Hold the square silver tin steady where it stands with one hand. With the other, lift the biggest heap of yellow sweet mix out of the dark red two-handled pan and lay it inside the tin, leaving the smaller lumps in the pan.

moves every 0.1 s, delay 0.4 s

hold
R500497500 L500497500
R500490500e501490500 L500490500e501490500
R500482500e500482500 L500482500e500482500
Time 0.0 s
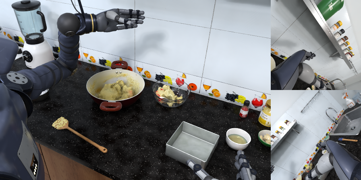C534 R540607339481502598598503519096t515488623i521606624m504606625r487607622l472604602e480673284 L498567456595503470470495405096t515512623i521394624m504394625r487393622l472396602e422629488

R499478499e499478500 L499478499e499479500
R499481499e498480500 L499481499e498481500
R500487500e498486500 L500487500e498487500
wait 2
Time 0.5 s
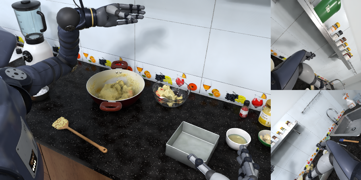C534 R540601339481501598598503519096t515488623i521606624m504606625r487607622l472604602e480669284 L498561456595503470470494405096t515512623i521394624m504394625r487393622l472396602e423625488

L500500500
hold
hold
Li500499500
Lt500505498i500493497m500497498r500499500
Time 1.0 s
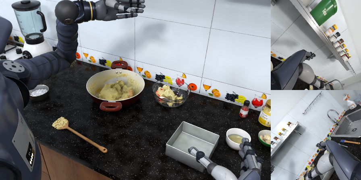C534 R540597339481501598598503519096t515488623i521606624m504606625r487607622l472604602e480663284 L498557456595503470470495405096t515512623i521394624m504394625r487393622l472396602e422619488

R500500500 Lt500513493i500485492m500489494r500493496l500497498
L500500500t501519488i500480487m500483489r500487492l499491494
Lt500519487i500481486m500483488r500484489l498483486
Lt498512489r500484488l498482483
Lt499506494i500494493m500491493
Lt500502497r500493494
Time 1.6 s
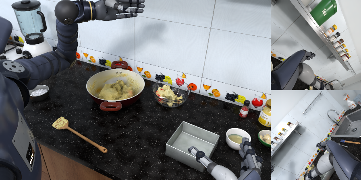C534 R540597339481501598598503519096t515488623i521606624m504606625r487607622l472604602e480663284 L498557456595503470470494405096t515517621i521390622m504390623r487391621l472395602e422619488

Lm500497497
R500501502500500499500t500506501i500494501m500493500r500493500l500495503 L499502501t500495505i500508507m500509507r500508507l502506507
R499505507499500497500t500512501i500488501m500488500r500488500l500491505 L497506504500499502500t500488510i500512510m500513510r500512510l502510510
R499510514497499494500t500512501i500487501m500488500r500488500l500491504 L493512509500498504500i500511509l502509509
R499515520495499491500t500513500i500488500m500488500r500488500l501490504 L489521514500496506500t500493505i500502501m500500499r500505503l501504504
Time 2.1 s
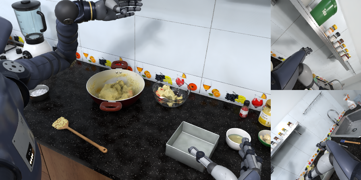C534 R540597339481501598598503519096t515488623i521606624m504606625r487607622l472604602e480663284 L498557456595503470470494405096t515536607i521371607m504370609r487371606l470376584e422619488

R500518525494499488500t500512500i500489500m500488500r500488500l501492503 L486528519500495509500t500505496i500501501m500501501r500502501
R499519527493498485500t500512500i500489500m500488500r500488500l500489502 L484533522500493512500t500503498i500502501m500501501l500501501
R499520527492498484500i500497500m500498500r500494500l500494501e495506512 L483534523500492514500t500501499i500503502
R500519525492498484500t500501500i500499500m500499500r500499500l500498500e496506512 L484534522500492515500
R500518524492498484500t500505500i500496500m500498500r500498500l500499500 L485533522500492515500t500496502
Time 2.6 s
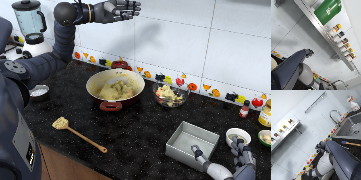C534 R540601345481507598598496520076t515501624i521591626m504593625r488593622l472594607e478665286 L495563459596508473474493404096t515525616i521382616m504381617r487381615l472385594e416621489

R500518523492498484500t501520497i500488499m500492499r500498500 L486532521500491515500t500491504i500505502m500503501
R499518522492498483500t500501500i500499500m500499500 L486531519500491516500t500499500i500500501m500501500e476490502
R499518521493498483500i500502500m500499500 L487530518500491516500t500496502i500502501m500501501e472485504
R498517521493498484500 L487530518500491515500t500502500i500498499m500499500e475484502
R498517521492498484500 L488531518499491515500t501501500i500499499e480487501
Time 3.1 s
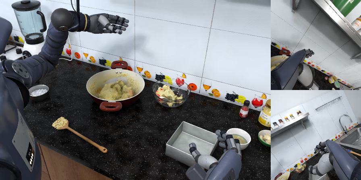C534 R540612359482527595592471526056t515512624i521582626m504584625r488583622l472585609e476668291 L486582472594532486489488401096t515526615i521383617m504382618r487382615l472386595e401625490

R499517520492498484500 L489531517500491515500t500502500e482484501
R500517521492498483500e506493479 L490532516500492515500e486485501
R499517521492498483500e519474444 L490532516500492515500e489487501
R498519520493498484500e528456431 L490533516500491515500e490484501
R499522518493499485500e529449445 L490535515500491516500t500500499e493482501
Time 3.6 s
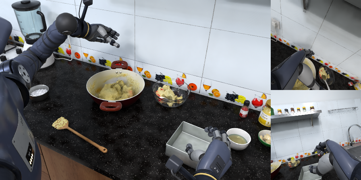C534 R539623371489545589578448536051t515514624i521580625m504580625r488581622l472583610e474669294 L479600483582557501510488401096t515522617i521384618m504383619r487382615l472386595e389620491

R499524518493499484500e526455467 L490538516500491516500e496484502
R499524520492498484500e521467486 L491541517500492515500e498482502
R499526521492498484500e517479500 L491543517499492514500e498466502
R498527521493498484500e512490507 L491543515500492513500e502448502
R498529519493498486500e508498512 L493539511500494511500e511447501
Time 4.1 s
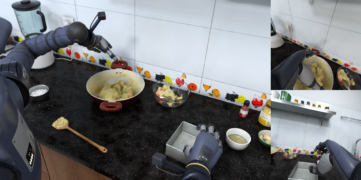C534 R539634382502559581558433547052t515514624i521580625m504580625r488581622l472583610e484654271 L473619492562578513528493404096t515523617i521384618m504383619r487382615l472386595e383612491

R499527517495499489500e505502513 L495531508500496508500
R499522512497499493500e503502509 L496524505500498505500
R499515508e502501506 L497515503
R499506503e501500502 L498506502
R500501500
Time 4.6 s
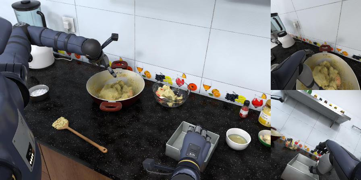C534 R539648393519567572535427559052t515513624i521580625m504580625r488581622l472583610e493644271 L467642501538590520542502409096t515523617i521384618m504383619r487382615l472386595e384592492

L500499499
hold
R500500500
R500502501t500505500i500495500m500495500r500495500l500496500 L500502500
R501507505e503498504 L500508501
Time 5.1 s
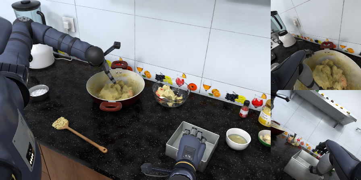C534 R539655396522568570530427561052t515513624i521580625m504580625r488581622l472583610e494644274 L466650503534592520544504410096t515523617i521384618m504383619r487382615l472386595e386589492

R502514507t500505500i500495500m500495500r500495500e505496506 L501518502
R503523506500499500500t500504500i500495500m500495500r500495500l500497500 L502529502
R502528504t500504500i500495500m500495500r500495500l500497500 L502535501
R501525501t500504500i500495500m500495500r500495500l500496500 L501535500
R499520500t500504500i500494500m500495500r500495500l500497500 L500531500
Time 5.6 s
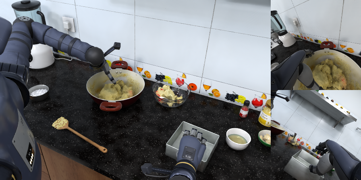C534 R540657397522568570530427561045t515517624i521576626m504577625r488577622l472580610e494644274 L466651503534592520544504410096t515523617i521384618m504383619r487382615l472386595e387588492

R499515500t500504500i500494500m500495500r500495500l500496500 L499524500
R499511500t500505500i500494500m500495500r500495500l500496500 L499518500
R500505500t500505500i500494500m500495500r500495500l500496500 L500514500
Rt500505500i500494500m500495500r500495500l500496500 L500511500
R500500499t500505500i500494500m500495500r500495500l500495500
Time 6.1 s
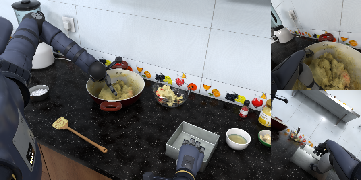C534 R540669399521568570529427561032t515522625i521569626m504569625r488570622l472575610e495644277 L467668503534592520544504410096t515523617i521384618m504383619r487382615l472386595e397585492

Rt500505500i500494500m500495500r500495500l500495500
Rt500505500m500495500r500495500l500494500
Rt499500500i500499499m500495500r500495500l500494500
Rm500495500r500494500l500494500 Lt499494504i500506504m500507504r500507504l500506505
Rm500495500r500494500l500494500 Lt500488507i500511507m500512507r500512507l500511508
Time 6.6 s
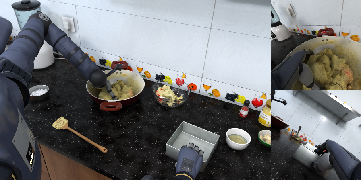C534 R540672399521568570529427562017t515529625i521560626m504562625r488562622l472569610e495645278 L466675503534592520544504410096t516523616i521384618m504383619r487382615l472386595e402585493

Rm500495500r500495500l500494500 Li500512506m500512505r500512506
Rt500507498i500497499m500500499l501493500 L500501500t499490504i500513504m500512503r500512503l501510506
Rt501510498i500495499m500501499 Lt499486503i500513503m500512501r500511501l501508504
Rl501498499 Lt499486503i500502501m500512501r500512500
Rl500498499 Lt499494501i500495498m500513500r500511500l500503502
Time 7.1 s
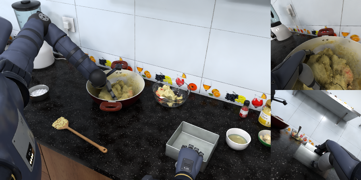C534 R540672399521568570529427562012t515530625i521559625m504554625r488554622l472560610e495645277 L466675503534592520544504410096t516520619i521388621m504389622r487388619l472391599e401585493

Rt500507498i499495498 Lt499494502i500510502m500502501r500502500l500502501
Rl500499500 Lt499483504i499518504m500505501
Lt499470504i499524503m500509501l500502501
Lt500466504i499524501m500513500r500505500l500504502
hold
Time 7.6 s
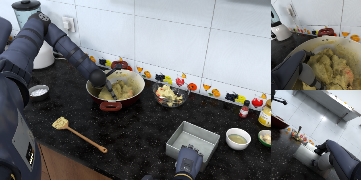C534 R540672399521568570529427562008t516533624i521559626m504553625r488551622l472555609e495645277 L466675503534592520544504410096t516511623i521394624m504399625r487406622l473403606e402585493

Lt499471502
Lt499472501i500517500m500509500r500504500l500503501
Li500517500
hold
Lt499474500m500508500r500504500l500501500
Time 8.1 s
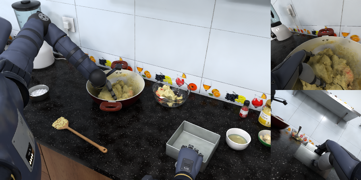C534 R540672399521568570529427562007t516534624i520558625m504553625r488551622l472554609e495645277 L466675503534592520544504410082t517502626i521407626m504404625r487408622l472407608e402585493

Li500516500
hold
Lt499475499i500516499m500507499
Lm500507499r501504500l500501500
hold
Lt499475498i499516499m500508499r500505500l500502500
Lt499475498r500505500
Rt499505498i500496499l500499500 Lt499475498l500502500
Lt499475498i500516499m500508500r500505500l500502500
Lt499475497i500516499r500506500l500502500
Lt499475497i500516499m500508500l500502500
Lt499475497i500516499
Lt499474496i500517498m500508499r501506500l500502500
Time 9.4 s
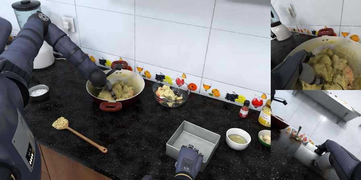C534 R540672399521568570529427562007t515534624i521558625m504553625r488551622l472554610e495645277 L466675503534592520544503410066t518494626i520414625m504411625r487412622l473414609e402585493

L500501500t499474496i500517498m500509499r501507500l500503500
Lt499473496i500518498m500509499r501508500l500504500
Lt499472496i500518498m500510499r500504500l500505500
L500499500t499474496l500505500
L500493500t498476496r500503499
Rt499505499l500498499 L500487500m500508499l500504500
L501480499m500508499l500504500
L501471499t500477497m500508499r501503500l500505500
L501461500i500514498
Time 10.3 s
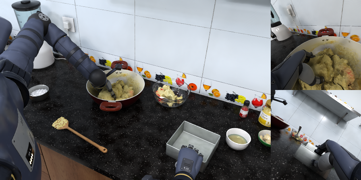C534 R540672399521568570529427562007t515534624i521558625m504553625r488551622l472554610e495645277 L466675503534592520544504410057t518491625i521420625m504418625r487417622l472420609e401585493

L502457501500501499500m500507499
L503458502500505497500r500503500l501504500e463544499
L504460502500509494500m500507499e462575495
L504463500500512492500i500513498
L504464499500514491500t500477497r500503500l501504500
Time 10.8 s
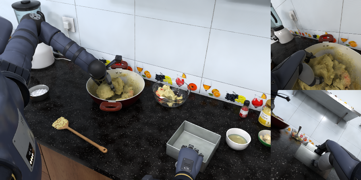C534 R540672399521568570529427562007t515534624i521558625m504553625r488551622l472553609e495645277 L467663503534592520544504410054t516491625i521423625m504421625r488419621l472423609e393586492

L507467494501515490500
L511471487501515490500
L515478481501516490500t500477497i499512498m500506499r500503500
L517485477500516490500
L518492474500516490500t500477497i500512498e497510495
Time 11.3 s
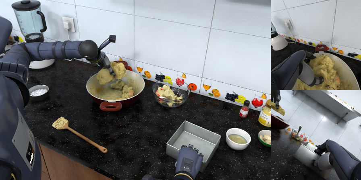C534 R540672399521568570529427562007t515534624i521558625m504553625r488551622l471553609e495645277 L469642504547588512528499404052t516491625i521425625m504422625r488421622l472424609e377617489

L519496472500516491500i500512498l501504500
L521499470501516491500t501476497i500512498m501506499r500503499
L523500469501517491500
L525500467501517492500i500512498
L527500467501516493500m500506499e508489507
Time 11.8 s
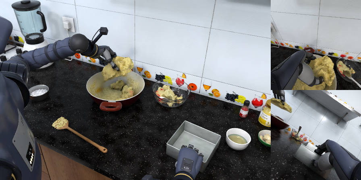C534 R540672399521568570529427562007t515534624i521558625m504553625r488551622l472553609e495645277 L478631493563577497498498400050t516490625i521426625m504424625r487422622l472425609e374627485

L527500469502514495500t501476496i500513497l501504500e512478512
L525500473502511497500m500506499
L523500476501509497500
L520500479501507498500t501476496m500506499l501504500e523498505
L519500481502506500500e529522499
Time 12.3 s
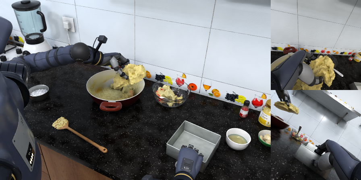C534 R540672399521568570529427562007t515534624i521558625m504553625r488551622l472553609e495645277 L491631475570567477467502406048t515489625i521427626m504425625r487423621l472427609e376627486

L520500480502505501500l501502500e533530496
L522500480502505501500t501476496i500512498e536529493
L529500474504504502500i500513498m500506499e550532488
L536501467505503505500e566532482
L542501463506501507500t502476496e576525476
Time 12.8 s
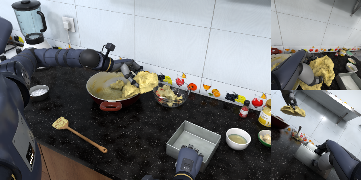C534 R540672399521568570529427562007t515534624i521558625m504553625r488551622l472553609e495645277 L503632462568566468452507412046t515488625i521428625m504426625r487423621l471428609e388623490

L543501463507498509500t502475496i499513497m500506499e578514471
L543500463507496510500e577503466
L542500463507494511500e574494461
L541505463507492512500i500513497m500507498r500502500e567490457
L540510464508491512500e559487454
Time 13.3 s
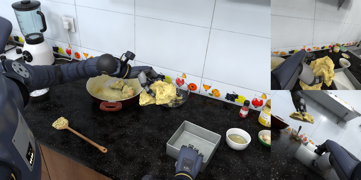C534 R540672399521568570529427562007t515534624i521558625m504553625r488551622l471553609e495645277 L520634447561573469446510416044t515487624i521429626m504427625r487423621l471427609e418639481

R500500500 L536515468507492511500e546488455
L530519474506492510500e535490459
L520517482504494507500t501476495e522494470
L512512489502497504500r500502500e512498481
L506505495i500513497e505499492
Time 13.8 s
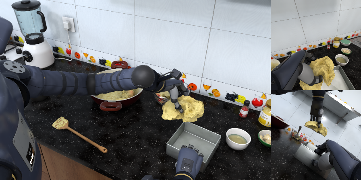C534 R540672399521568570529427562007t515534624i521558625m504553625r488551622l472553609e495645277 L543638428546588487455511412043t515486625i521430626m504428625r487424621l471427609e456636459

L501501499500499500500t501476496
hold
Lm501507498
L499499500t501476495i499514496
L501504500500501500500
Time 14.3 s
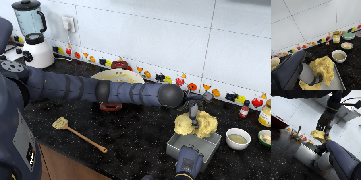C534 R540672399521568570529427562007t515534624i521558625m504553625r488551622l472553609e495645277 L553646419536593497461512409041t516485624i521430626m504428625r487424621l471428609e467634445

L502510500r501502500
L502519500500501500500i500513497
L503525500
L502528501r500502500
L500527500t501476495
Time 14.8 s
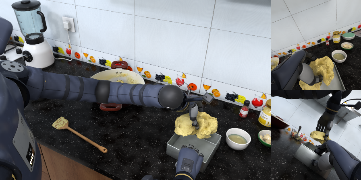C534 R540672399521568570529427562007t515534624i521558625m504553625r488551622l472553609e495645277 L553648419536593497461512409039t516485625i520431626m504429625r487425621l471428609e467634445

L499523500r500503500e494508501
L499518500i500513497e495505502
L499515500m500506499
L499514500r500503499
L500512500
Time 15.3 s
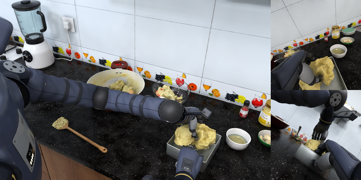C534 R540672399521568570529427562007t515534624i521558625m504553625r488551622l471553609e495645277 L554662419536593497461512409039t516484625i521432626m505430625r488425622l471428609e464640444

L499511500t501475495i499513496m500506498
L499506500
L499502500500501500500
hold
hold
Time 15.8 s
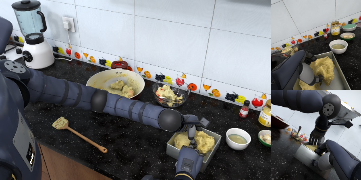C534 R540672399521568570529427562007t515534624i521558625m504553625r488551622l471553609e495645277 L554671419536593497461512409038t516484625i521432626m505430625r488426621l471428609e462643444

L500502500
Lt499483497i500506498m499501499r500499500l501498501
Lt498497499i500492500m499491500r500492500l501489501
Lt498509500i500482500m500483500r500487500l501486500
Lt498511500i500483500m500484500r500488500l501486499
L500500500t498513500i501486499r500493500
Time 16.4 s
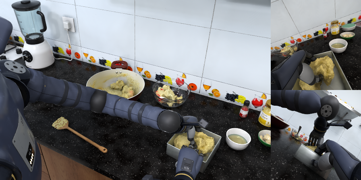C534 R540672399521568570529427562007t515534624i521559625m504553625r488551622l471553609e495645277 L554672419536593497460512409037t517483625i521433626m505431625r488426621l472428609e461644444

Lt499510499i500495499
Lt500504500i500499500m500495500
L500498501t500499500i500501500m500494500
L500493501
L500487501i500501500m500494500
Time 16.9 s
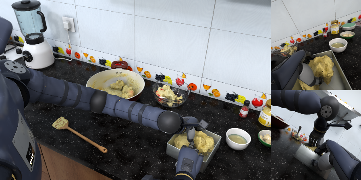C534 R540672399521568570529427562007t515534624i521559625m504553625r488551622l471553609e495645277 L554673419536593497460512409063t515492625i521413626m504416625r488412622l472411609e461645444

L501481501
L501476501t500499500m500495500
L500468500m500499500e508485503
L499461500m500503500e510482503
L500459500e510481502
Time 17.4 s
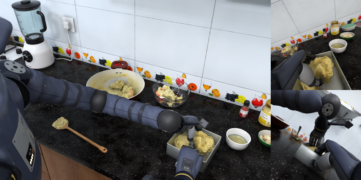C534 R540672399521568570529427562007t515534624i521559625m504553625r488551622l471553609e495645278 L554670419536593497460512409067t515495624i521412625m504414625r488412622l473410609e462644444

L500463499e510483500
L500471500e508486500
L500481500
L500490500
hold
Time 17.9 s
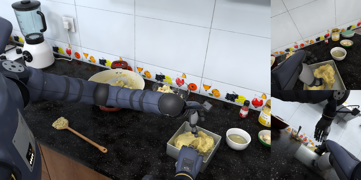C534 R540672399521568570529427562007t515534624i521559625m504553625r488551622l471553609e495645277 L554653419536593497460512409067t515494624i521413625m504412625r488412622l473410609e466636445

hold
hold
R500496500t500503499i500497499l501499500 L496498502501500499500t500507500i500492500m500493500r500492500l500493497
R500492500t500501500i500499500l501500500 L491495503501500498500t500515500i500484500m500484500r500484500l499488495
R500489500t500499500i500502500m500502500r500502500l500502500 L486492506503500496500t500515500l499488495
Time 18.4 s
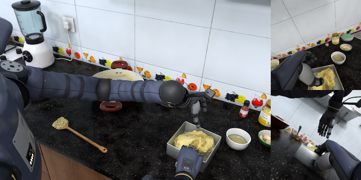C534 R540672399521568570529427562007t515534624i521559625m504553625r488551622l471553609e495645277 L554643419536593497460512409066t515494624i521413625m504412625r488412622l473410609e468632445

R499487500t500498500i500503500m500503500r500503500 L481488508505501494500
R500482500t500496500i500505500m500505500r500505500l499505500 L477486509506502492500
R500477499t500493500i500507500m500511500r500510500l500510500 L475486511507501491500r500499500
R499468495t500485500i500514500m500514500r500523500l500520500e505486491 L474486511508501491500
R497463488t500479500i500521500m500523501r500526500l501522501e504481484 L475485510508502491500
